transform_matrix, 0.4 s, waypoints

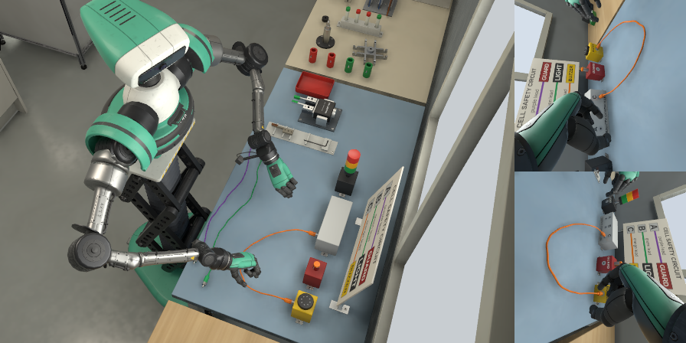R 439 -288 114, 44 -26 -86, 50 86 0, 19, tips 15 23 124, 15 71 125, 6 43 74, -10 40 66, -21 39 60. L 443 79 117, 45 27 -85, -53 85 -1, 18, tips 15 -23 124, 16 -70 125, 6 -43 74, -10 -40 66, -21 -39 59. Base. Camera 672 -908 1681, -19 54 -82, 93 36 2
right matrix: -0.744 0.503 0.439 0.439 0.431 0.864 -0.260 -0.288 -0.510 -0.005 -0.860 0.114; gripper: 0.019; thumb: 0.015 0.023 0.124; index: 0.015 0.071 0.125; middle: 0.006 0.043 0.074; ring: -0.010 0.040 0.066; little: -0.021 0.039 0.060
left matrix: -0.722 -0.525 0.450 0.443 -0.453 0.851 0.267 0.079 -0.523 -0.011 -0.852 0.117; gripper: 0.018; thumb: 0.015 -0.023 0.124; index: 0.016 -0.070 0.125; middle: 0.006 -0.043 0.074; ring: -0.010 -0.040 0.066; little: -0.021 -0.039 0.059
base: 0.000 0.000 0.000

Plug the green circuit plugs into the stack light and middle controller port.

right matrix: -0.450 0.853 0.265 0.364 0.736 0.522 -0.431 -0.290 -0.506 0.001 -0.862 0.112; thumb: 0.015 0.024 0.124
left matrix: -0.434 -0.859 0.271 0.368 -0.735 0.512 0.445 0.159 -0.521 -0.006 -0.853 0.113; gripper: 0.019; middle: 0.006 -0.043 0.075
